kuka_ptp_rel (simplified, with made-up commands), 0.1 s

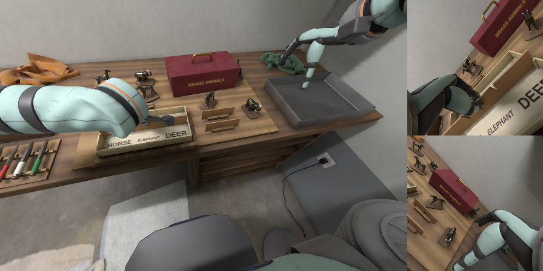R joints 79 110 -34 127 123 -91 75, 446 -317 216, 0 0 -100, 100 0 0, 81, tips 13 -10 103, 18 89 104, 3 90 105. L joints 98 50 -71 127 97 -125 142, 487 70 69, 9 7 -99, -99 -6 -9, 0, tips 13 -33 104, 18 -43 106, 3 -45 105. Torso joints 152. Base. Camera 200 -22 399, 52 -18 -84, -24 -97 6

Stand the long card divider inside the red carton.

L: PTP_REL {A1 -0.09, A2 -0.18, A3 -0.33, A4 -0.08, A5 -0.22, A6 -0.12, A7 0.06}
